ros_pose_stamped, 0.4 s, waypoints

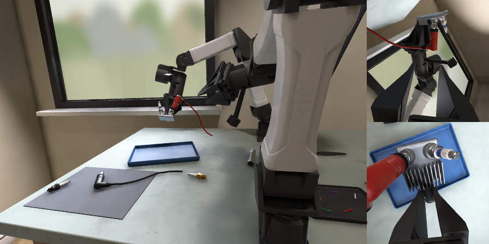R 405 -47 130, 10 48 -87, 95 22 23, 16. L 252 5 202, 90 -39 -18, 40 60 69, 39. Camera 108 594 263, 34 -91 -22, -94 -34 -5
right_pose: {position: {x: 0.4046, y: -0.0468, z: 0.1296}, orientation: {x: -0.581, y: -0.774, z: -0.226, w: 0.107}}
right_gripper: {position: 0.0158}
left_pose: {position: {x: 0.2523, y: 0.0053, z: 0.2017}, orientation: {x: 0.433, y: 0.637, z: 0.119, w: 0.627}}
left_gripper: {position: 0.0395}

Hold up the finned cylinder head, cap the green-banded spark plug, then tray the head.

right_pose: {position: {x: 0.4147, y: -0.0284, z: 0.0815}, orientation: {x: -0.594, y: -0.799, z: -0.093, w: 0.007}}
right_gripper: {position: 0.0058}
left_pose: {position: {x: 0.2502, y: 0.0064, z: 0.2041}, orientation: {x: 0.431, y: 0.636, z: 0.119, w: 0.629}}
